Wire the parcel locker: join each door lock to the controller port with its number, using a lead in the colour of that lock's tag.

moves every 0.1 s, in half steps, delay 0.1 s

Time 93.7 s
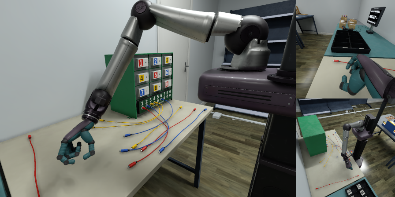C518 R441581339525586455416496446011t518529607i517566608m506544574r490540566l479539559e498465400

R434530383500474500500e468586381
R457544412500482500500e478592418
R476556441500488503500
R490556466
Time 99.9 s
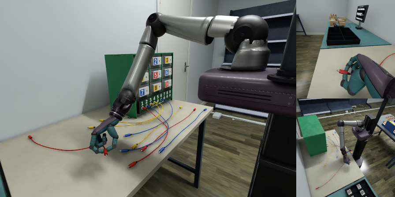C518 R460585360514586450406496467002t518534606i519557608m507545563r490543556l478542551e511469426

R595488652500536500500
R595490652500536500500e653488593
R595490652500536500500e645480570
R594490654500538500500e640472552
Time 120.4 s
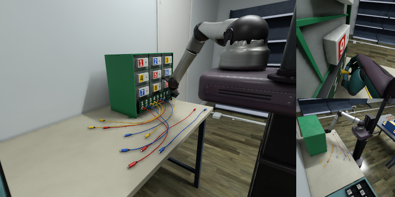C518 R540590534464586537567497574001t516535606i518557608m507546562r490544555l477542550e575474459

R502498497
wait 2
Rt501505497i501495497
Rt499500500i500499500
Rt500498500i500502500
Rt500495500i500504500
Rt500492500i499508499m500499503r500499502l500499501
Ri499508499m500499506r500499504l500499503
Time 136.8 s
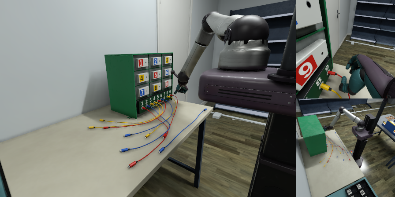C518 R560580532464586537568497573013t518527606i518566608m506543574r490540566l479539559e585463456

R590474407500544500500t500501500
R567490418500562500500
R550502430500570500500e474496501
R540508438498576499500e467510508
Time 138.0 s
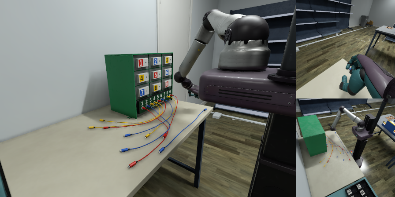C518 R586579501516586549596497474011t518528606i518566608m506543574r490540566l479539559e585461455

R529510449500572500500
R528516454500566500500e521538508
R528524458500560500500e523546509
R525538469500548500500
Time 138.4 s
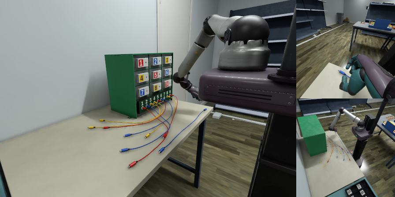C518 R592582493534586539579497439011t518528606i518566608m506543574r490540566l479539559e587466457

R521554481500534500500
R516558492500520500500
R511552498
R507536500
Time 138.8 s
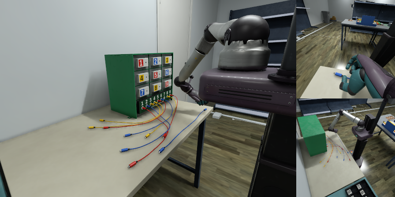C518 R595590490541586531565496424011t518528606i518566608m506543574r490540566l479539559e589475458

hold
hold
hold
hold
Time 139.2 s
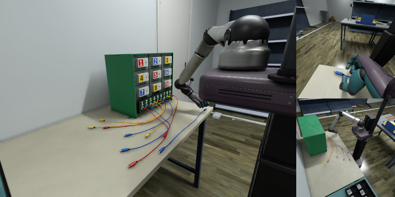C518 R596594490541586531565496424011t518528606i518566608m506543574r490540566l479539559e589480459

R510508500500498500500
R520520502500494500500
R532532503500492500500
R534536505500492500500
R528538503500494500500
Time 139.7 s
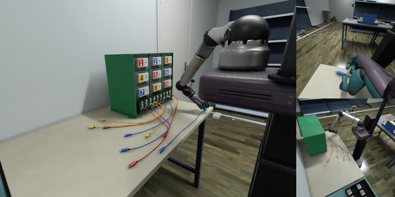C518 R599597491540586532567496426011t518528606i518566608m506543574r490540566l479539559e590481459

R516536502
R508530499
R504524498
R502518497
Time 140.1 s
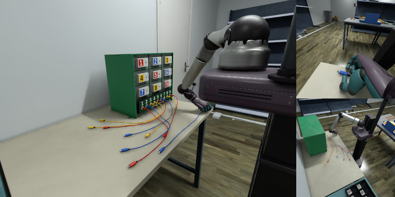C518 R602603492540586533569496427011t518528606i518566608m506543574r490540566l479539559e590486459

R501516498
hold
hold
Rt499503501i500495500
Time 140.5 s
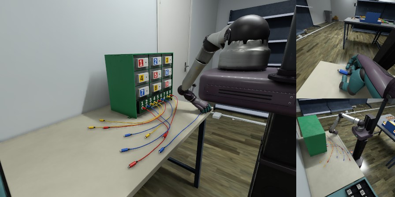C518 R602605492540586533569496427011t519529605i518566608m506543574r490540566l479539559e590488459

hold
hold
Rt499503501i501496500
Ri501496500
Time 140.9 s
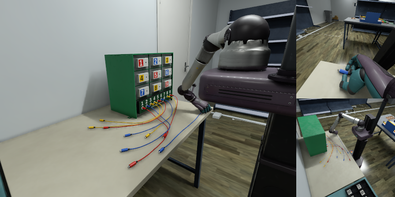C518 R602605492540586533569496427006t519531605i518562607m506543574r490540566l479539559e590488459

Ri500496500
Ri500496500
Ri500499500
R501506496t499504499i501495498m500500498r500500498l500500498
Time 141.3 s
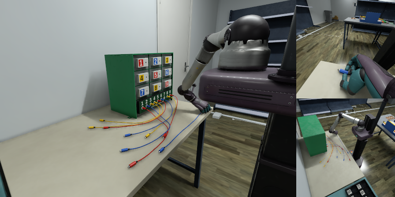C518 R602605492540586533569496427003t519533605i518558607m506543574r490540566l479539559e590488459

Rt499508497i501492496m500500497r500500497
Rt499509497i501491496m500500497l501500497
Rm500500497r500500497
Rm500500497r500500497l501501497
Rm500500497
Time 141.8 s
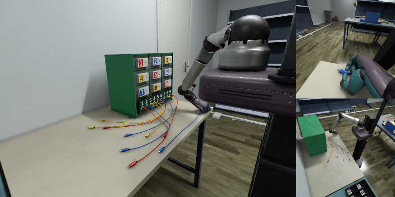C518 R602605492540586533569496427001t519534605i519557607m506543571r490540563l479539556e590488459

Rm500500497r500500497l500500498
Rm500500497l500500498
Rm500500497r500501497l500500498
R501498496
R501486496m500501497l500501498
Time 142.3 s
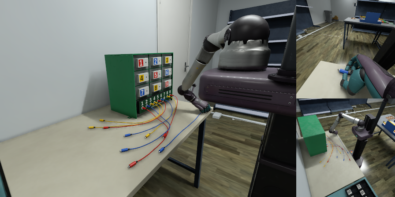C518 R602605492540586533569496427001t519535605i519557607m506544566r491540559l479540553e590488459

R498474499r499501498
R495462504t500507497i501493496
R483452513t501504498i501496498m500501499r499501499l500501499
R468442524t501503499r500502499l500501500
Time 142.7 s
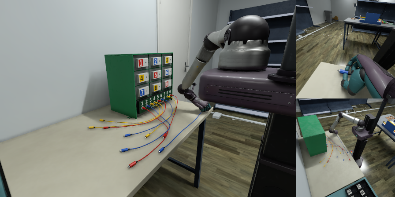C518 R602602492540586533569496427001t518535606i518557607m506544563r490542556l479541551e590486459

R448436534500490500500r500501500
R431434541502474501500m500500501
R423444538500456500500i500496498
R427462529500440500500
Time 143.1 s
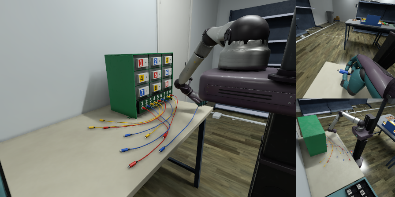C518 R595593497538586535572496431002t518534606i519557607m506545563r490543556l478542551e587479459

R433482518500432500500
R436494513500426500500
R439498513502424501500e475468494
R437498512502424501500e477472494
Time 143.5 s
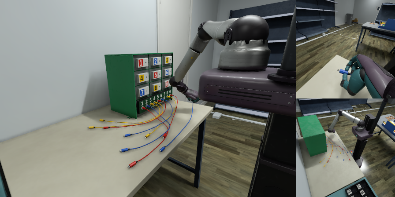C518 R583588502524586546591496460002t518534606i518557607m506545564r490543556l478542551e580472459

R440498511500424500500
R440498511500424500500
R440498511500424500500
R442500512500424500500
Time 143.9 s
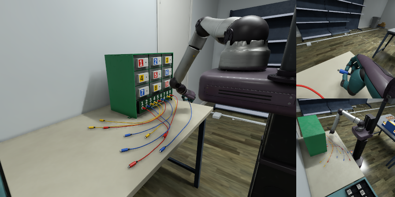C518 R572588505502586551600496502002t518534606i518557607m506545564r490543556l478542551e577468458

R442498512502424501500t501505497i501496498
R442498512500426500500t501504498e505484496
R441498514500430500500
R440500518500436500500t501505498i501495498m500500499
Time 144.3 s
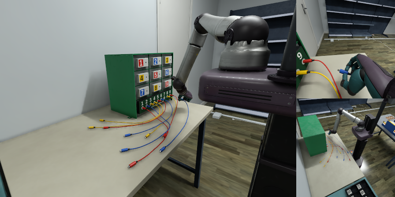C518 R562588507481586548590496543002t518534606i519557607m506545564r490543556l478542551e575464457

R437502526502446501500t501506497
R431504537502458501500t501507497i501494497
R430504543500472500500t501508496i501493496
R432504547500484500500t500505498i500495498r500501499
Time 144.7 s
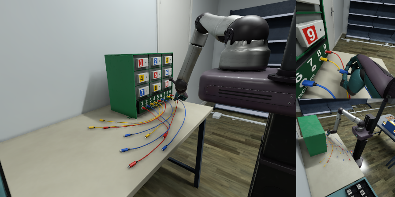C518 R551589511467586539572496569002t519534606i519557608m506545563r490543556l478542551e576464457

R442504542t500503499i500497499
R454504533
R469502522m500500501r500500501
Rt501504498
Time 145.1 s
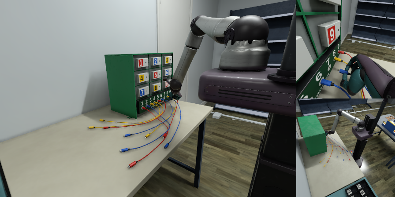C518 R541590518464586537567496574002t519534606i518557608m506545563r490543556l478542551e570467457

hold
hold
hold
R492498504
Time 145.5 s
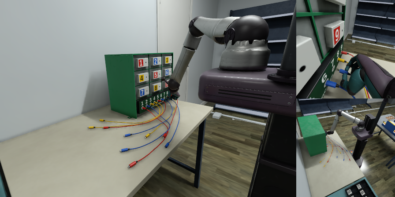C518 R539590520464586537567496574002t519534606i518557608m506545563r490543557l478542551e568468457

R486498509
R483498513
R485498511
R489498509
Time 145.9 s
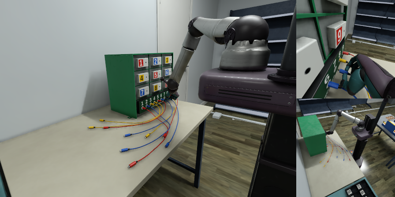C518 R537590521464586537567496574002t519534606i518557608m506545563r490543557l478542551e567468457

R490498507
R493496507
R491496506t501504498i501495497
Rt501505498i501494497r500500499
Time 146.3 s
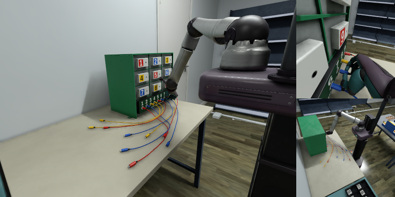C518 R536590523464586537567497574002t518535606i518558608m506545563r490543557l478542551e566469457

Rt501506497i501493496m500500499
Rt502507497
R496498502t503508497i502492496
hold
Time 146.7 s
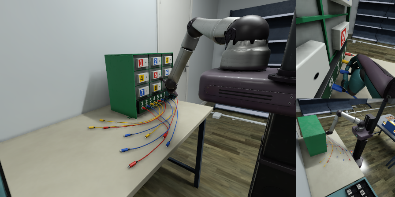C518 R535589523464586537567497574001t517535605i518557608m506545563r490543556l478542551e565469457

hold
Rt503514493i502486492m500500501
R493498503t504520488i503481487
R489496505t504521487i503480486
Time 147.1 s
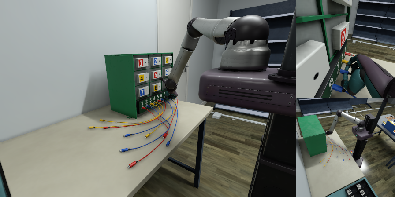C518 R535590523464586537567497574001t518535605i520557608m506545563r490543556l478542551e565469457

R485496507t505522487i504479486
R480496510m500500499
R476496512
R473496513
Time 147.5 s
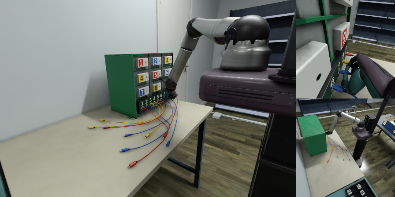C518 R535589524464586537567497574001t517535606i518557608m506545563r490543556l478542551e565469457

R472496515t504521486i505479485
R472496515e493506500
hold
hold
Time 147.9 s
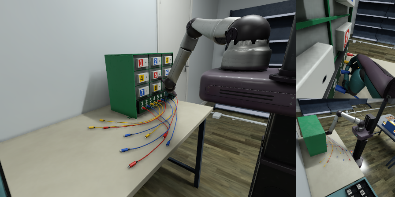C518 R533589525464586537568497574000t514536605i518557608m506545563r490543556l478542551e564470457

hold
hold
R488496503
R494498501
R498498499
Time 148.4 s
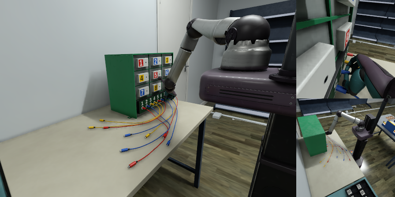C518 R533589525464586537568497574000t514536605i518558608m506545563r490543556l478542551e564470457

R502498497
R502498497
hold
hold
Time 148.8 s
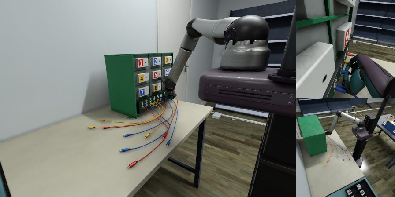C518 R533590525464586537567497574000t515536605i518557608m506545563r490543556l478542551e565470457

hold
Rt502511494i502488493
Rt499500500i500499500
R501498498t500498500i500502500
Rt500496500i499504500
Rt501492501i499508499m500499503r500499502l500499501
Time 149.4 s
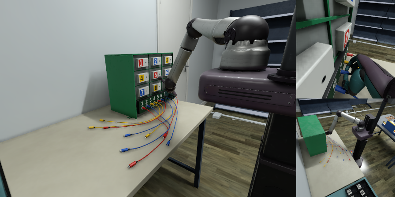C518 R534589525464586537567496574002t515535606i518559609m506545563r490543556l478542551e565469457

Rt502491501i499508499m500499507r500500504l500499503
Rt502490502m500498507r500499504l500499503
Rt503491501m500499507r500498507l501498506
R499494492t503490500i499505501m500500505l500500503
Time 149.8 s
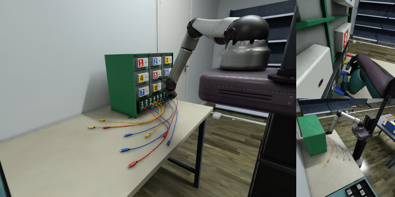C518 R534589525464586537567496574007t516531606i518563606m506543569r490542560l478540554e566469457

R505480486t503490500i499505502l500500503
R514468478t503490500i499505502r500500502l500500502
R526462467t501492501m500500501l501499503
R548458458t499500500i500498500m500500501r500500501
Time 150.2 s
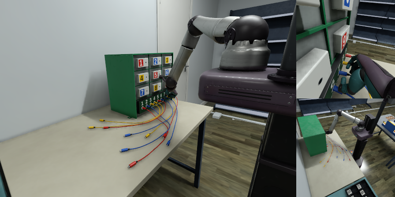C518 R535586523464586537567497574019t519522606i517568608m506544573r490540565l478540558e566467457

R570456444t498506500
R583454422500496500500t498507500
R592454396500488500500e591434477
R574458371500472500500
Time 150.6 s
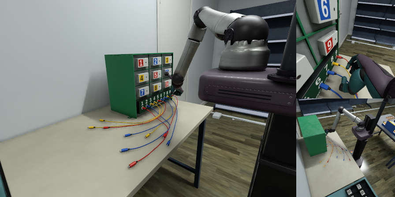C518 R546579514464586537567496575013t517527606i517566608m506543574r490540566l479539560e573458454

R539468353499452502500t500501500
R502480346499436502500
R475490344500426503500
R460496348500422503500
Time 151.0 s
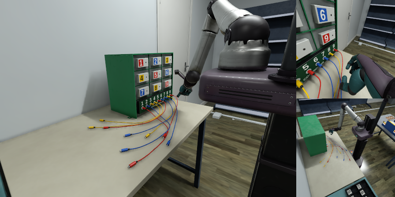C518 R552575491456586526545496589012t517528606i517566608m506543574r490540566l479539560e588449450

R453500350500422503500
R447504355499422502500
R443510357499422502500e529524504
R438516364499420502500
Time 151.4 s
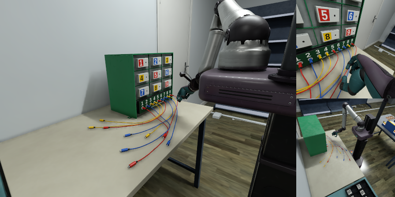C518 R544575466449586505504497600012t517528606i517566608m506543574r490540566l479539560e596450449

R432522369499420502500
R424528376500420500500
R417534379500420500500
R413538385500422500500
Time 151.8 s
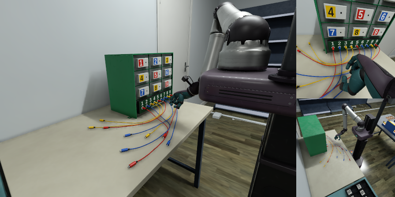C518 R533578445451586482461497592012t517528606i517566608m506543574r490540566l479539560e597455451

R410542388500422500500
R411542394500426500500
R415540399500430500500
R436536404500438500500
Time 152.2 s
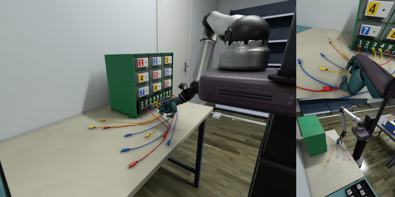C518 R518585426463586464426497567012t517528606i517566608m506543574r490540566l479539560e585463456

R463534407500450500500
R499530413499464502500
R532524422499478502500
R554518433
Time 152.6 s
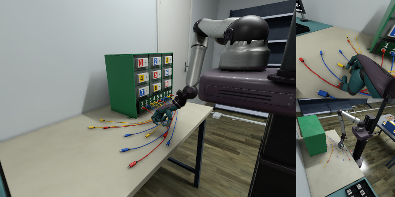C518 R513590412474585455411497545012t517528606i517566608m506543574r490540566l479539560e575470458

R563516440500496500500
R558512451
R546510460
R532506473
